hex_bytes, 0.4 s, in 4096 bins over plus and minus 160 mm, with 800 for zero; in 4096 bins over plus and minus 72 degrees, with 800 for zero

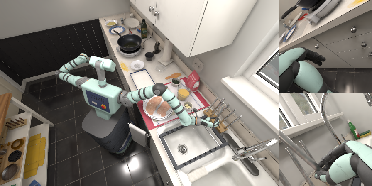R 490 822 368, 88 12 45, 47 -16 -87, 7, tips 13 28 105, 19 47 106, 4 49 105. L -545 945 1107, 0 100 0, -42 0 -91, 81, tips 13 10 103, 18 -89 104, 3 -89 105. Base. Camera 1906, -4 80 60, 100 5 0

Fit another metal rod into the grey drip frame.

70183A72C92F6AF5F0FFF8008008008008008008008008008047FF7FF800800800000800800800800800800800800800800800800
